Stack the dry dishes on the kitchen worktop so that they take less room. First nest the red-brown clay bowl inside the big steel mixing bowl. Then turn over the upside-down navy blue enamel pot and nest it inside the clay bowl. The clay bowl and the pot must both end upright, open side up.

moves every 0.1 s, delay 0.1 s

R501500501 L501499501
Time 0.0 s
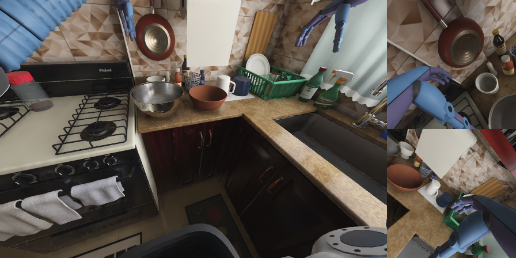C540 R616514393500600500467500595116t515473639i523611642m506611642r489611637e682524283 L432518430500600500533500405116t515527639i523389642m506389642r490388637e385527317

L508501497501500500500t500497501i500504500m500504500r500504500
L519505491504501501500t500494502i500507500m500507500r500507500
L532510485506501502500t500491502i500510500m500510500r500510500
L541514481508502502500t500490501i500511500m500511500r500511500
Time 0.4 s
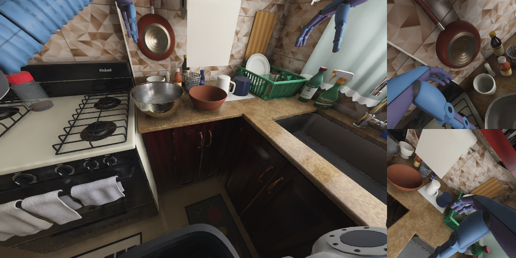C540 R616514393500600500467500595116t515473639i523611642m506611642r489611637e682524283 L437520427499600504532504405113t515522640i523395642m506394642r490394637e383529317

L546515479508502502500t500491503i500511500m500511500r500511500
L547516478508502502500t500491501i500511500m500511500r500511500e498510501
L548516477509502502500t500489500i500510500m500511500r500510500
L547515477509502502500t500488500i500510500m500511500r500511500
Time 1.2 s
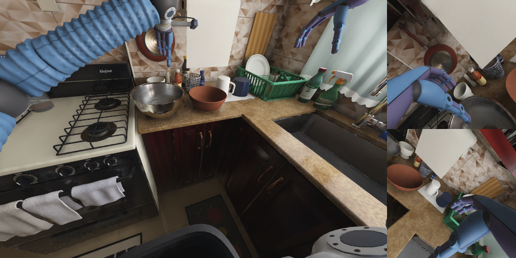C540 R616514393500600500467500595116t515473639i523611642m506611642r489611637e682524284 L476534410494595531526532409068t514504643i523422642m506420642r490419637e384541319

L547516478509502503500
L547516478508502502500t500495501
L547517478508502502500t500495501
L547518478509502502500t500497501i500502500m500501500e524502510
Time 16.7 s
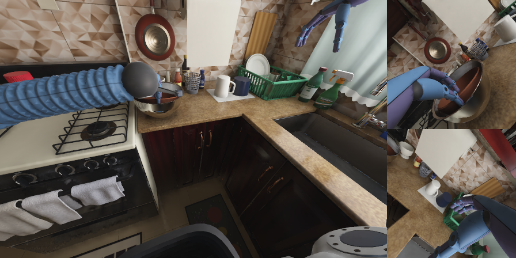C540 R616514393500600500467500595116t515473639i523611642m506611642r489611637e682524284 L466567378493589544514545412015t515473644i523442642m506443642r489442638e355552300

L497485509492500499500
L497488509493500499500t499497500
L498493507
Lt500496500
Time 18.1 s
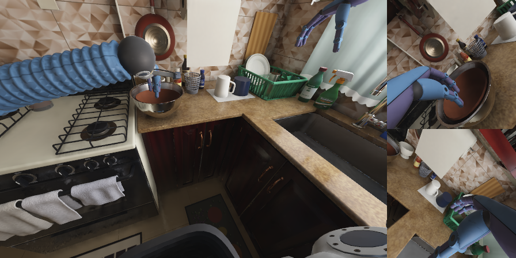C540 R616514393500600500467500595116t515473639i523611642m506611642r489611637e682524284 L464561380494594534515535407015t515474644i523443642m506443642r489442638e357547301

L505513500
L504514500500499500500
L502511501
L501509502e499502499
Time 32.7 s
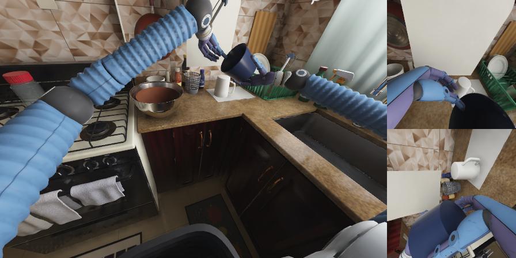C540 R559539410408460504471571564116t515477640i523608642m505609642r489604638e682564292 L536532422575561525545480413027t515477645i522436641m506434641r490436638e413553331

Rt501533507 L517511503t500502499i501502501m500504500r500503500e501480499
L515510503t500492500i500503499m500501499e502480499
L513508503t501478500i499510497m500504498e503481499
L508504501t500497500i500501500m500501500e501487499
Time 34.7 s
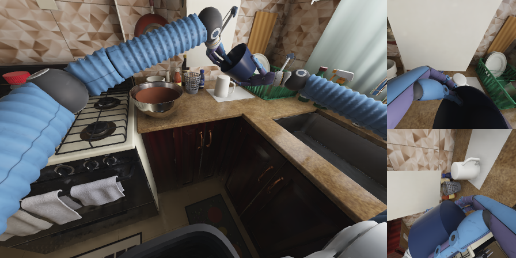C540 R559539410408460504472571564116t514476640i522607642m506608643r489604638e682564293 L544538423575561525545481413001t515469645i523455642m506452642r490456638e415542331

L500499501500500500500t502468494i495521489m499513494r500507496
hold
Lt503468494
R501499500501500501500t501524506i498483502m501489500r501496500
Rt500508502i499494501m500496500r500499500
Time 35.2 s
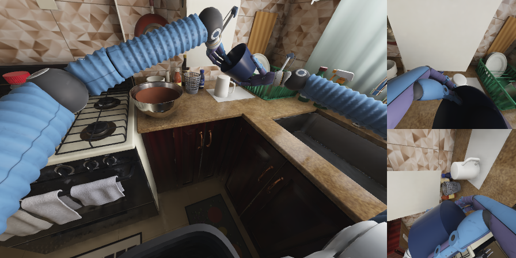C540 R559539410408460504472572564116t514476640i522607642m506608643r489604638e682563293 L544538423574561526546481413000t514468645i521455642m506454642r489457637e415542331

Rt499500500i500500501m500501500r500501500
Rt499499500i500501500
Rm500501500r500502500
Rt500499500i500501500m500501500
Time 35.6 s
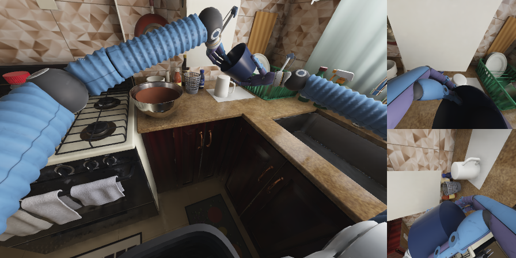C540 R559539410409460504471571564116t514475639i522609642m505610643r489605638e682564293 L544538423575561526546481413000t514468645i521455642m506454642r489457637e415542331

Rt500498499i500503500m500503498r500503500
Rt501492496i501507497m500507496r500509498
Rt501488494i501510495m501510494r500512496
Rt501489493i501507495r501510495
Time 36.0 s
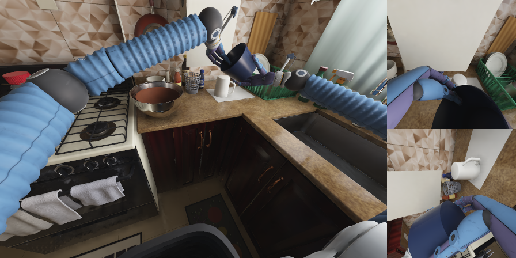C540 R559539410409459504471571565116t514470637i522613641m505613641r489609638e682564292 L544538423575561526546481413000t514468645i521455642m506454642r489457637e415542331

R502500501t501492495i500506496m501507495r501509495 L499498500
R510501503t500495496i500506495m500508494r500509494 L491492499
R518500505t500495496i500509494m500510493r500509493 L483487498
R524491507m500507495r500507494 L477484497
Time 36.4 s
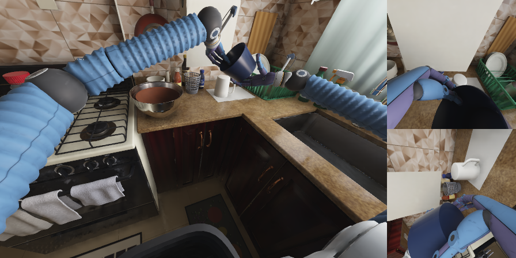C540 R561539411409459504471571565116t515459630i523622635m506623634r490623631e682565292 L542537423575561526546481413000t514469645i521456642m506454642r489457637e414541330

R527481509m500502498r500504497 L474484496499500502500
R528475511m500499500 L468486497499500505500t504467494i496519489m499511494r501505498e479486492
R529474511m500499501 L463490497498500508500e478484491
R528475511 L456495497498500512500e475485489
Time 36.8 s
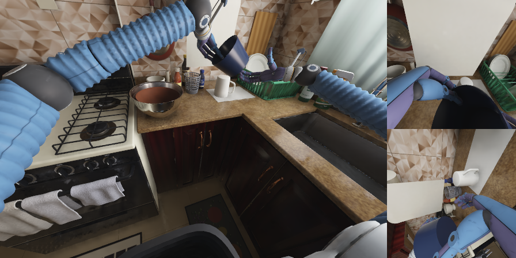C540 R572533414409459504471571565116t515455627i523629631m506629629r489630626e682568291 L531531421572564526546482413000t514469645i522456642m506454642r489457637e405538328

R526477510 L453500498497500514500i494517490e475484488
R521481508 L451499498497500515500e476480487
R516487506 L450500497497500516500e477483487
R509491504 L450499497497500516500e478482486
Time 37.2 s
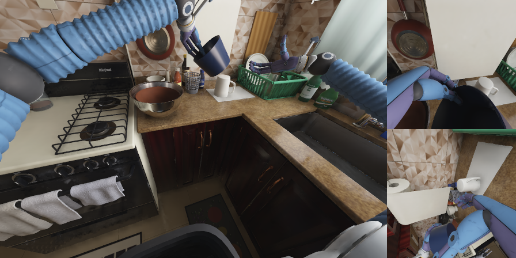C540 R583523418409460504471571564116t515455627i523629630m506629630r489630626e682565292 L510531420559578524549489414000t514469645i523456642m507454642r489457638e395531322

L451500498497500516500e479484486
L452501498497500516500e480486486
L452501498497500516500e481486486
L452500498497500516500e482486486
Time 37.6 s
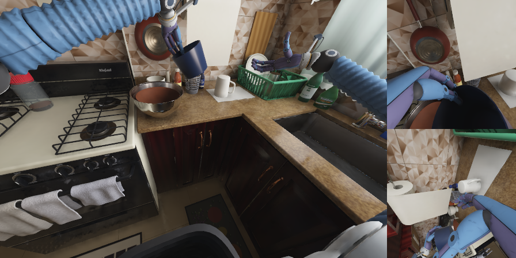C540 R585521419409460504471571565116t515455627i523629630m506629630r489630626e682564292 L487532418538590521551498414000t514469645i522456642m507454642r489458638e386524317

L452500498497500516500e483487486
L452503498497500516500e484489487
L455508498497500516500e484491487
L466516498497500516500t505467494i495519490e490495492
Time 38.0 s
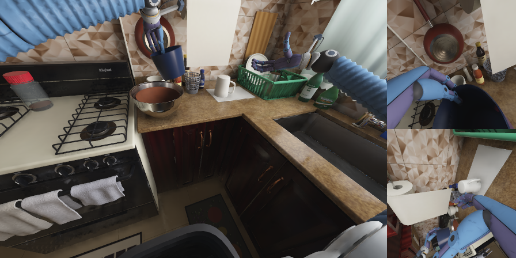C540 R585522419409459504471571564116t515455627i523629630m506629630r489630626e682564292 L465534417516597517550507414000t514469645i522455642m507454642r489458638e378519311

L479524499497500514500e495498496
L492527500497500511500
L499520501499500507500
R502500500 L501512500499500504500i493517490
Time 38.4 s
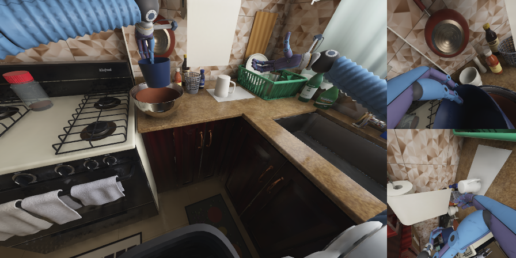C540 R585522419409459504471571565116t515455627i523629630m506629630r489630626e683564292 L453543416496599514548514413000t516469645i525456642m507454642r489458637e375518308

hold
R501499500 Li494519489
Li497522487r500501500
Lt503468494m499509495r500501500
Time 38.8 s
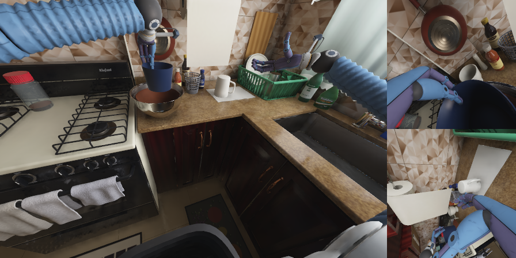C540 R585522419409459504471571565116t515455627i523629630m506629630r489630626e683564292 L453547416492599513548515413000t515468645i520454643m506456641r490462636e375519309

hold
L502498501i496521488r501503498
R502500501
hold
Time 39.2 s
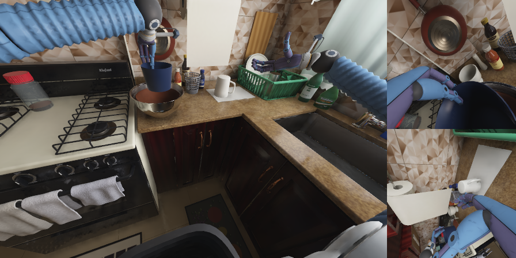C540 R585522419409459504471571565116t515455627i523629630m506629630r489630626e683564292 L453547416492599513548515413000t516469645i522454643m506455642r490461636e376519309

R502500500
hold
hold
L499509499500500499500
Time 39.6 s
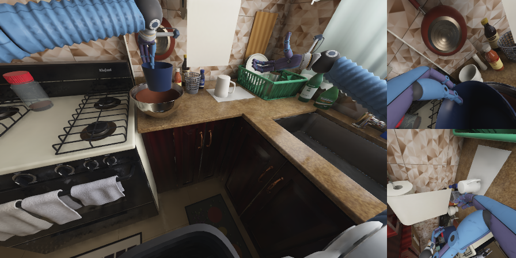C540 R585522419409459504471571565116t515455627i523629630m506629630r489630626e683565292 L453547416492599513548515413000t516468645i521454643m506455641r490462636e376519309

L497521497501500499500
L494530496501500499500t502467493m499508495r500502499e488515497
L494532496501500499500e487516496
L496531498e489516497
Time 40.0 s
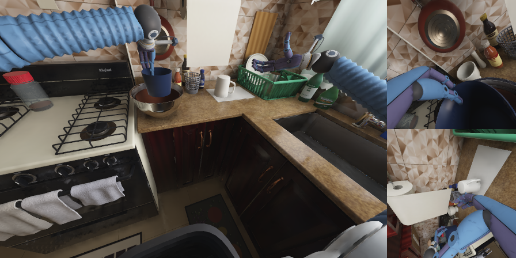C540 R585522419409459504471571565116t515455627i523629630m506629630r489630626e683565292 L451554415493599514548516414000t515468645i521454643m506455641r490461636e372523308

L499529499m500507496e493515500
L500526500e495514500
L501522500500500500500e495511499
L501516500t502468495
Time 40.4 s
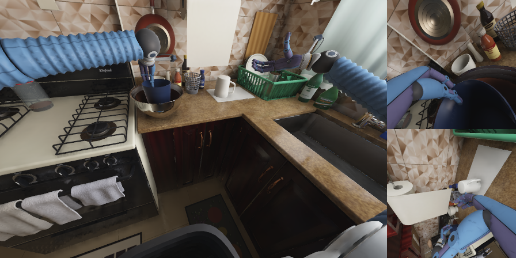C540 R585522419409459504471571565116t515455627i523629630m506629630r489630626e683565292 L450568414494599515548517414000t515468644i521454643m505455641r490461636e369530308

L501510500
L501509500
L501508500
hold
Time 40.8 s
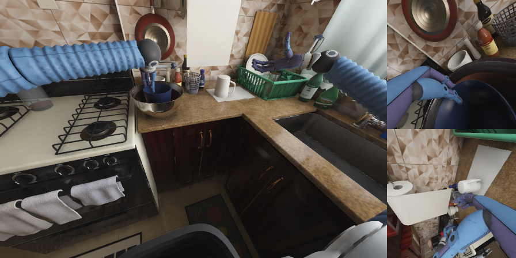C540 R585522419409459504471571565116t515455627i523629630m506629630r489630626e683565292 L450574414494599516548517414000t515468644i521454643m505455641r490461636e368533308

hold
hold
hold
L501500501500500500500t501476497i498517491m500506497
Lt500492499i500506497m500502499r500501500
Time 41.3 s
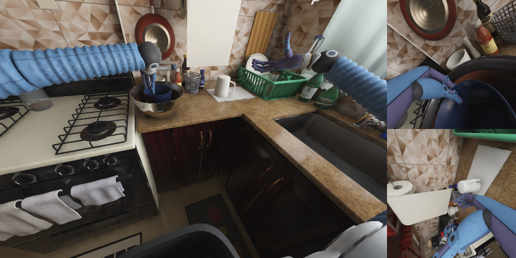C540 R585522419409459504471571565116t515455627i523629630m506629630r489630626e683565292 L450575414494599516548517414000t515468644i521454643m505455641r490461636e368534308

L501499500t499500500i498499500m500499500r500499500
Lt498499500
Lt499500500i498499500m500499499r500499499
Li499500499r500499500
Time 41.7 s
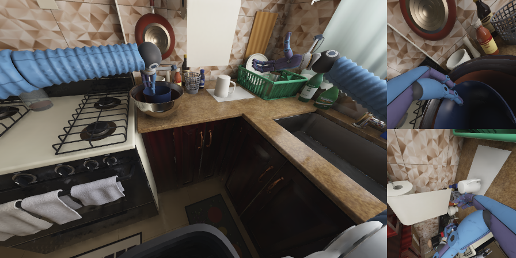C540 R585522419409459504471571565116t515455627i523629630m506629630r489630626e683565292 L450575414494598516548517414003t515470644i522452643m506453642r490460636e368534308

Lt500502500i499498499m500497499r500497500
Lt500506500i500491499m500491500r500491501
Lt500509500i501488499m500489501r500491500
Li502491500r500486501
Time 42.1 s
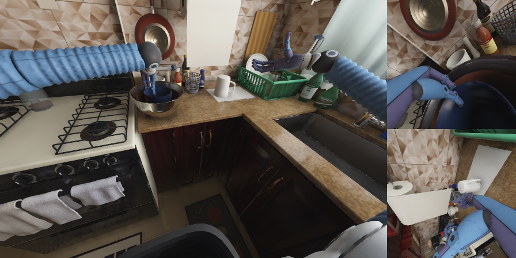C540 R585522419409459504471571565116t515455627i523629630m506629630r489630626e683565292 L450575414494599516548517414009t515473644i521449642m506450641r490456636e368534308

Lt500502500i501497500r500489501
Lt500498500r499492501
Lt500497500m500499500
Lt500497500i501501500
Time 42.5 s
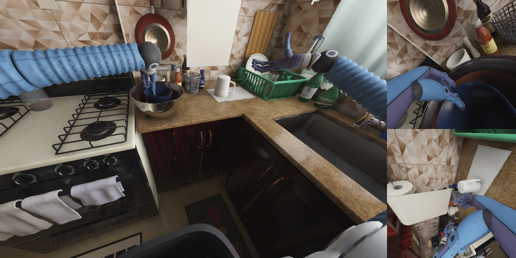C540 R585522419409459504471571565116t515455627i523629630m506629630r489630626e683565292 L450575414494599516548517414023t515479644i522441642m506442642r490442637e368534308

L501497501r500499500
L501488501
L501478500t500502500i500497500m500498500r500497500
L501470500t500506500i500494500m500494500r500494500e502484498
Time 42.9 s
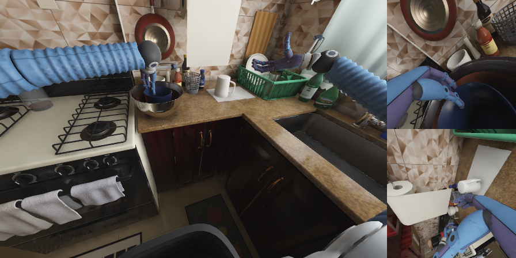C540 R585522419409459504471571565116t515455627i523629630m506629630r489630626e683565292 L450574414494599516548517414020t515476644i523441642m506441642r489440637e368533308

L500464500t500509500i500491500m500491500r500491500e502479496
L498456495501500500500t500511499i500490500m500490500r500490500e499477493
L494453487502500501500t500510499i500490500m500491500r500491500e493478488
L487457476504500502500e484480481
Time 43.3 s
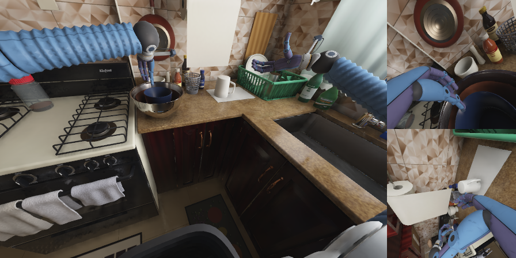C540 R585522419409459504471571565116t515455627i523629630m506629630r489630626e682565292 L449559413494598516548517414037t515485644i523432642m506432642r489431638e369526307

L482464466505500503500e476482474
L480468462505500503500e473485471
L481471463505499503500e475486471
R501501501 L485479471504499503500
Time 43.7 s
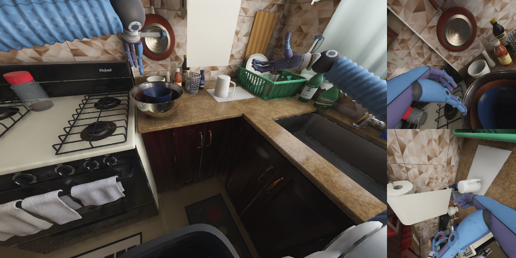C540 R585522419409459504471571565116t515455627i523629630m506629630r489630626e683565292 L441541399490596524547526416049t515490644i523426642m506426642r489426638e357516293

L490484480502500502500
L496491491501500501500
hold
hold
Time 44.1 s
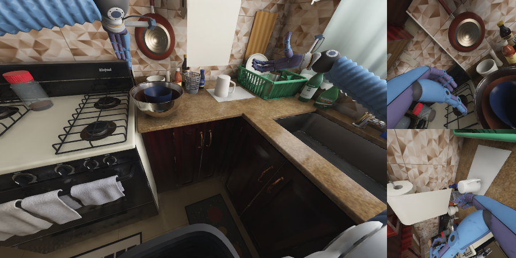C540 R585521419409459504471571565116t515455627i523629630m506629630r489630626e683565292 L437535391487595528547531417049t515490644i523426642m506426642r489426638e354514289

hold
hold
hold
hold
